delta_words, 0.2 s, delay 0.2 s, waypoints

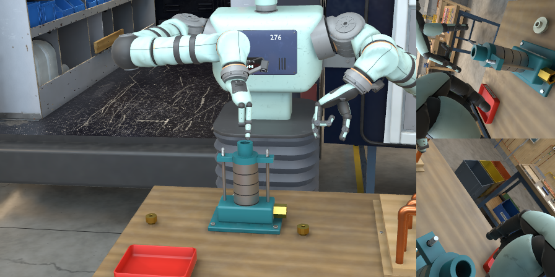R 66 437 1339, 1 100 0, 6 0 -100, 60, tips 12 -11 103, 13 85 105, 5 37 65. L 248 436 1274, -11 91 -41, 96 0 -27, 26, tips 13 -13 104, 13 -65 105, 5 -37 62. Base. Camera 673, -1 32 95, 100 4 0

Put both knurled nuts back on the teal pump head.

R left 6 down 1 away 1 close 2t500505500i499499499m500499497 L left 1 down 3 tipaway 1 ccw 2 close 1t500500500i500499500m500500500 B500500500
